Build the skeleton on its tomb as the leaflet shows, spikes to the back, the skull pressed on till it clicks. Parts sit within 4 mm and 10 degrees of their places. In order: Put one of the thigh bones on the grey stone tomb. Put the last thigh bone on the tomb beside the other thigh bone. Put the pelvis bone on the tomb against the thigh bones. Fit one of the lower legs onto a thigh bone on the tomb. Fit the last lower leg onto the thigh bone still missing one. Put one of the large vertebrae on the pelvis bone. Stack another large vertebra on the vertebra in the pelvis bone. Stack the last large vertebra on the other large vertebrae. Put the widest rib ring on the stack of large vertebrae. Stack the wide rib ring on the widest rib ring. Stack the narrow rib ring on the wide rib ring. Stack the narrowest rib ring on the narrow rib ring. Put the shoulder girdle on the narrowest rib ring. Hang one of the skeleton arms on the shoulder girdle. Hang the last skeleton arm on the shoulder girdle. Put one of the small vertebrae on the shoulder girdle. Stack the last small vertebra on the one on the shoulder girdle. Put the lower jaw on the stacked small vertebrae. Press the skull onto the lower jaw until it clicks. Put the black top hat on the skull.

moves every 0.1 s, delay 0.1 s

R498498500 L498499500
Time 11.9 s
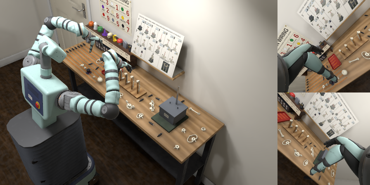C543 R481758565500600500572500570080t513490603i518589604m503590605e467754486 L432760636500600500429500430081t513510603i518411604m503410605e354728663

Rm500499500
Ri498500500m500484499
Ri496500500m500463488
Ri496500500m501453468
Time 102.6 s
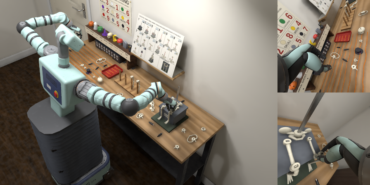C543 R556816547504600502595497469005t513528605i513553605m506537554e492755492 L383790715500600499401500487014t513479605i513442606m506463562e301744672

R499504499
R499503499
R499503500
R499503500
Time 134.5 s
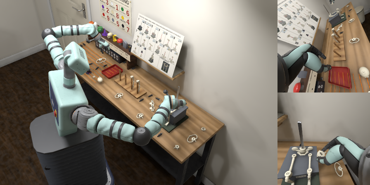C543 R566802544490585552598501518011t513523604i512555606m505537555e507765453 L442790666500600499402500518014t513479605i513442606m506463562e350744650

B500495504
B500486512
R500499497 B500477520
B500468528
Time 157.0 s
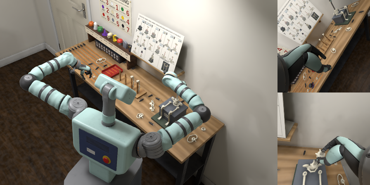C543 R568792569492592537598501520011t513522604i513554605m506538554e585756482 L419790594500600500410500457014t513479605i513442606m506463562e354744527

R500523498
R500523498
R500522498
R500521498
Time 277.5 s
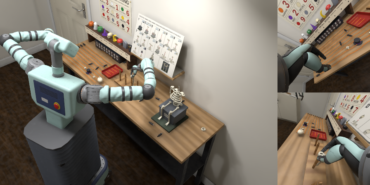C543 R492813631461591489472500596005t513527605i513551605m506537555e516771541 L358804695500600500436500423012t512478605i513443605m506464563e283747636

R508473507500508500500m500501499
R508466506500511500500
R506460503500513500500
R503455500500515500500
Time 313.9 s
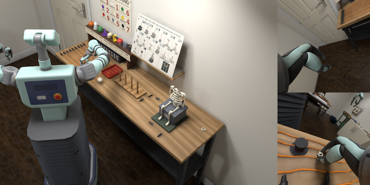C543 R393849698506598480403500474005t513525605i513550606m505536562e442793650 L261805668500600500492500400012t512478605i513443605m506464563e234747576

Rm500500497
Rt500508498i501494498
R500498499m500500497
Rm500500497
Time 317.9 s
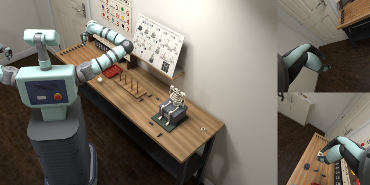C543 R402777676482598489450501587005t513526604i513550605m506538554e484748622 L261804668500600500492500400012t512478605i513443605m506464563e234747576

B494490492
B490482486
R506498497 B487475480
B483468474
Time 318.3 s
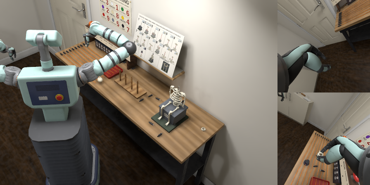C543 R411777672482598490453501588005t513526604i513550605m506538554e491748617 L270805669501600500489500401012t512478605i513443605m506464563e239747577

B479463469
B476457465
B473452461
B470449458
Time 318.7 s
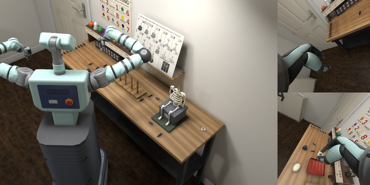C543 R446777656481598492464501593005t513526604i513550605m506538554e520748591 L306805669501600500477500403012t512478605i513443605m506464563e265747582

B468445455
B467443453
B467442452
B466441452
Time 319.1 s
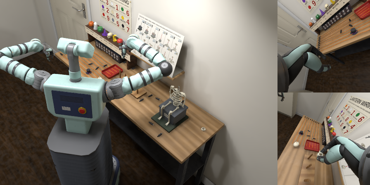C543 R482777634480598494476501597005t513526604i513550605m506538554e543748565 L344804665500600500465500406012t512478605i513443605m506464563e288747584

B466441452
Rt501507498 B467442452
B468445454
B469448457
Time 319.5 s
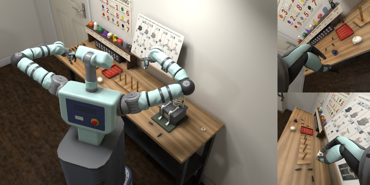C543 R520777603479598498490500600005t513526604i513550605m506538554e569748525 L388804654500600500452500413012t512478605i513443605m506464563e321747582

B472451460
B475456464
B478462469
B482467473
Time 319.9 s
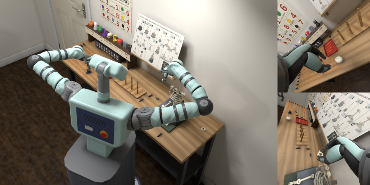C543 R546777573479598500502500600005t513526604i513550605m506538554e587748489 L421804640500600500441500419012t512478605i513443605m506464563e347747577

B486473478
B489480484
B493488490
B498495496
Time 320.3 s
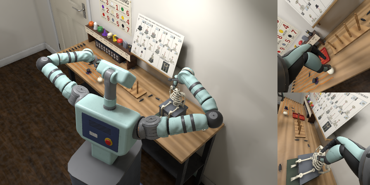C543 R559777557479598502509500600005t513526604i513550605m506538554e595748467 L439804631500600500436500423012t512478605i513443605m506464563e363747572

hold
hold
hold
hold
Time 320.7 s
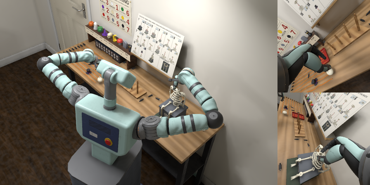C543 R558777558479598501509501600005t513526604i513550605m506538554e595748467 L438805632500600500436500423012t512478605i513443605m506464563e363747572

hold
hold
hold
hold
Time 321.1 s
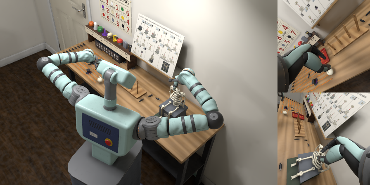C543 R559777557479598501509500600005t513526604i513550605m506538554e595748467 L438804631500600500436500423012t512478605i513443605m506464563e363747572

R500499500500502500500
R501499499500505500500
R502499499500508500500
R504499500500510500500
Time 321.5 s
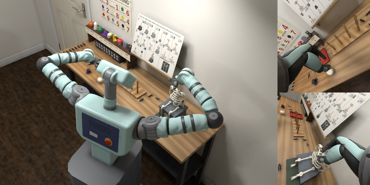C543 R559777558479598502514501599005t513526604i513550605m506538554e595748467 L438804632500600500436500423012t512478605i513443605m506464563e363747572

R504499502500513500500
R504500502500516499500
R505500502500517499500
R505500502500518500500
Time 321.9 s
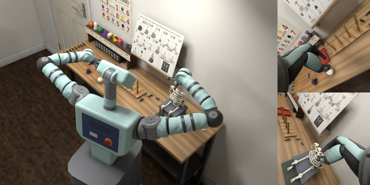C543 R561777559481598506535501594005t513526604i513550605m506538554e595747468 L438804632500600500436500423012t512478605i513443605m506464563e363747572

R504500501500518500500
R504500501500517499500
R504500501500517499500
R504500501500518500500
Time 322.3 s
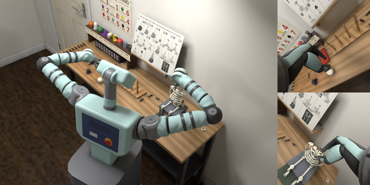C543 R563778560483598511559501581005t513526604i513550605m506538554e594745471 L438804631500600500436500423012t512478605i513443605m506464563e363747572

R503500502500518500500
R504500502500518499500
R504500501500517499500
R504500501500517500500
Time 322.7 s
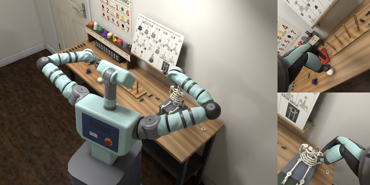C543 R565779562487598515579501561005t513526604i513550605m506538554e593743476 L438804632500600500436500423012t512478605i513443605m506464563e363747572

R504500502500518500500
R504500502500518500500
R505500502500517500500
R504500502500516499500
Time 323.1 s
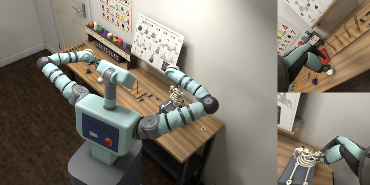C543 R567779563491598518593501538005t513526604i513550605m506538554e591740483 L438804632500600500436500423012t512478605i513443605m506464563e363747572

R503499501499513499500
R503499500500509500500
R502500500500506500500
R502499499500504500500
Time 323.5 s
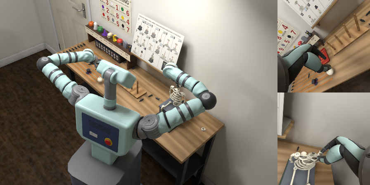C543 R569780564495598519598501521005t513526604i513550605m506538554e589737487 L438805632500600500436500423012t512478605i513443605m506464563e363747572

R501499499500503500500
R500499499500501500500
hold
hold
hold
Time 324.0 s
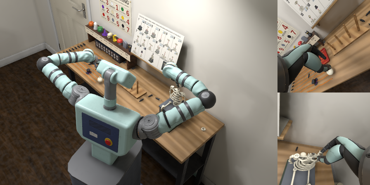C543 R569780564495598519598501518005t513526604i513550605m506538554e588736488 L438804632500600500436500423012t512478605i513443605m506464563e363747572

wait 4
R499499504500499499500
R498500509501499498500
R498502509501499498500
R498503507
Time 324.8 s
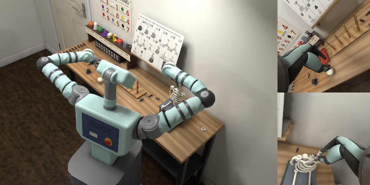C543 R569780567497598520598499519005t513526604i513550605m506538554e588736491 L438804632500600500436500423012t512478605i513443605m506464563e363747572

R499503503
R500504499
R500504498
R500503498
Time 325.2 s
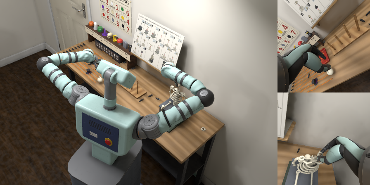C543 R568783569497598520598499519005t513526604i513550605m506538554e587737493 L438804632500600500436500423012t512478605i513443605m506464563e363747572

R500503498
R500503499
hold
hold
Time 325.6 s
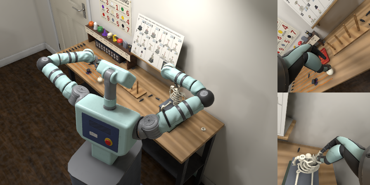C543 R568784569497598520598499519005t513526604i513550605m506538554e588738493 L438805632500600500436500423012t512478605i513443605m506464563e363747572

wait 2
R501506498
R501513498
R500513498500499500500
R501509498
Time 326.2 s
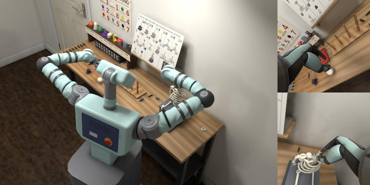C543 R568787569497598520598499519005t514526604i513550605m506538554e588740493 L438805632501600500436500423012t512478605i513443605m506464563e363747572

R501503498
hold
hold
Rt500503499i500497499
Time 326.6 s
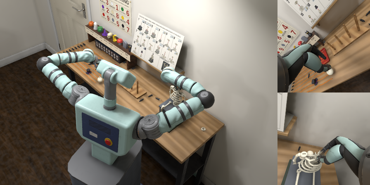C543 R568790569497598520598499520005t514526604i513550605m506538554e589741493 L438805632501600500436500423012t512478605i513443605m506464563e363747572

Rt499500500i500499500
Rt500499500i500501500
Rt500499500i500502500
Rt500498500i500503500
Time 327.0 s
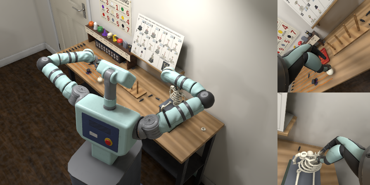C543 R568790569497598520598499520007t514524605i513551605m506538554e589741493 L438805632500600500436500423012t512478605i513443605m506464563e363747572

Rt500497500i500503500
Ri500503500
Rt500499500i500503500m500500502
Rt499500500i499503500m500498504
Rm500499506
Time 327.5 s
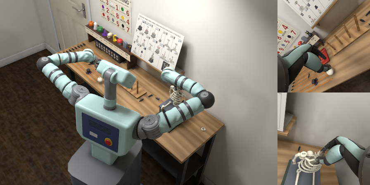C543 R569790569497598520598499520012t514522605i513554605m506538554e589741493 L438804632500600500436500423012t512478605i513443605m506464563e363747572

R500494498m500499504
R500486496500499500500m500499503
R502479491500496500500m500500502
R504476483500492500500
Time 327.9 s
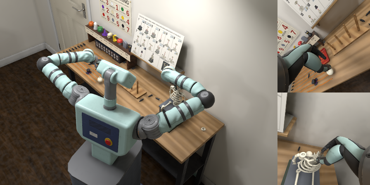C543 R569787568497598520598499521012t513522605i513557605m506536560e588740492 L438805632500600500436500423012t512478605i513443605m506464563e363747572

R504481481500492500500m500501501
R503491486499494500500m500501501
R501502495499496500500m500501501
R500511503499496500500
